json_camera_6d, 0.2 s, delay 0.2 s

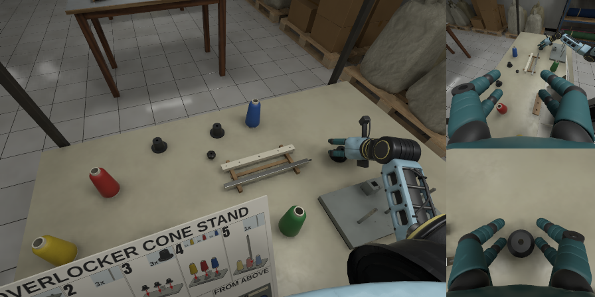R 394 -8 727, -3 -7 100, 100 -4 3, 49, tips 19 -33 131, 19 33 131, -19 33 131, -19 -33 131. L -294 -49 250, 67 -12 73, 62 63 -47, 62, tips 19 39 131, 19 -39 131, -19 -39 131, -19 39 131. Base. Camera 602, 0 -63 -78
{"right": {"position": [0.394, -0.008, 0.727], "rotation": [-0.033, -0.997, -0.068, 0.999, -0.035, 0.028], "gripper": 0.049, "thumb": [0.019, -0.033, 0.131], "index": [0.019, 0.033, 0.131], "middle": [-0.019, 0.033, 0.131], "ring": [-0.019, -0.033, 0.131]}, "left": {"position": [-0.294, -0.049, 0.250], "rotation": [0.404, -0.767, -0.498, 0.619, 0.630, -0.468], "gripper": 0.062, "thumb": [0.019, 0.039, 0.131], "index": [0.019, -0.039, 0.131], "middle": [-0.019, -0.039, 0.131], "ring": [-0.019, 0.039, 0.131]}, "base": [0.000, 0.000, 0.000]}

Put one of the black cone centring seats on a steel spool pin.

{"right": {"position": [0.394, -0.008, 0.727], "rotation": [-0.033, -0.997, -0.068, 0.999, -0.035, 0.028], "gripper": 0.031, "thumb": [0.019, -0.023, 0.131], "index": [0.019, 0.023, 0.131], "middle": [-0.019, 0.023, 0.131], "ring": [-0.019, -0.023, 0.131]}, "left": {"position": [-0.294, -0.049, 0.250], "rotation": [0.403, -0.767, -0.498, 0.619, 0.630, -0.469], "gripper": 0.062, "thumb": [0.019, 0.039, 0.131], "index": [0.019, -0.040, 0.131], "middle": [-0.019, -0.040, 0.131], "ring": [-0.019, 0.040, 0.131]}, "base": [0.000, 0.000, 0.000]}
